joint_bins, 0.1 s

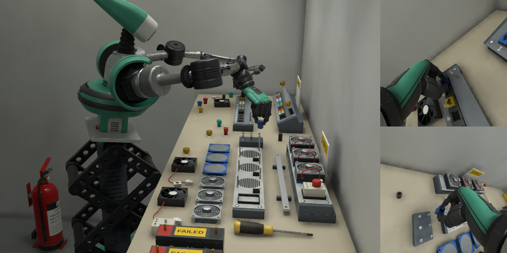R joints 122 53 -112 112 68 -98 115, 507 -272 975, 1 1 -100, 51 -86 0, 9, tips 15 29 124, 15 61 125, 7 45 63, -10 43 56, -22 42 51. L joints 103 24 -115 43 69 -77 92, 701 357 909, 2 6 -100, -38 -92 -7, 1, tips 13 -40 122, 15 -66 126, 7 -45 63, -10 -43 56, -22 -42 51. Torso joints 225. Base. Camera -238 -1830 1509, 27 91 -31, 96 -29 -1

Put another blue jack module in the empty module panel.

128 128 128 128 128 128 128 0 128 128 128 128 128 128 128 128 128 128 128 128 128 128 128 128 128 128 128 128 128 128 0 128 128 128 128 128 128 128 128 128 128 128 128 128 128 128 128 128 128 128
